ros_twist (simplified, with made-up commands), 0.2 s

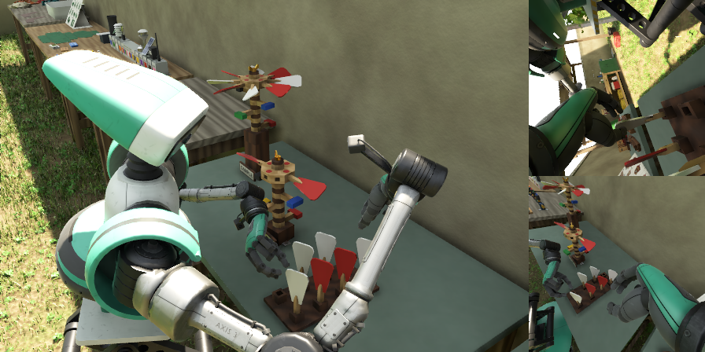R 471 -172 1136, -32 27 -91, 65 76 0, 24, tips 15 27 124, 24 66 125, 7 66 125, -9 40 66, -21 39 59. L 339 2 897, 59 -63 -51, 72 69 -3, 26, tips 15 -26 124, 24 -67 126, 6 -67 125, -10 -40 66, -21 -39 60. Base. Camera 141 -841 1629, 17 86 -48, 98 -21 -3

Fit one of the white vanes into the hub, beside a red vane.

right_twist: {linear: {x: 0.000, y: 0.000, z: 0.000}, angular: {x: 0.00, y: 0.00, z: 0.00}}
right_gripper: {position: 0.024}
right_thumb: {thumb_x: 0.000, thumb_y: 0.000, thumb_z: 0.000}
right_index: {index_x: 0.000, index_y: 0.000, index_z: 0.000}
right_middle: {middle_x: 0.000, middle_y: 0.000, middle_z: 0.000}
right_ring: {ring_x: 0.000, ring_y: 0.000, ring_z: 0.000}
right_little: {little_x: 0.000, little_y: 0.000, little_z: 0.000}
left_twist: {linear: {x: 0.053, y: -0.051, z: -0.042}, angular: {x: -0.04, y: 0.01, z: 0.04}}
left_gripper: {position: 0.026}
left_thumb: {thumb_x: 0.000, thumb_y: 0.000, thumb_z: 0.000}
left_index: {index_x: 0.000, index_y: 0.000, index_z: 0.000}
left_middle: {middle_x: 0.000, middle_y: 0.000, middle_z: 0.000}
left_ring: {ring_x: 0.000, ring_y: 0.000, ring_z: 0.000}
left_little: {little_x: 0.000, little_y: 0.000, little_z: 0.000}
cmd_vel: {linear: {x: 0.000, y: 0.000}, angular: {z: 0.00}}
